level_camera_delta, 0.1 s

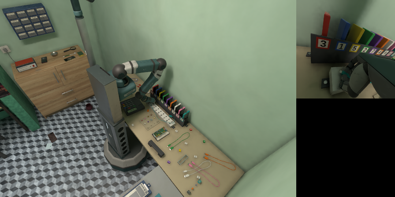R 48 1222 1090, 1 95 31, 100 -1 -2, 0, tips 17 35 106, 19 54 107, 7 44 63. Base. Camera 1249, 1 73 69, 100 -1 0

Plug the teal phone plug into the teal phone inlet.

R496502507516513499500t502513492i504483489m500500500 B500500500
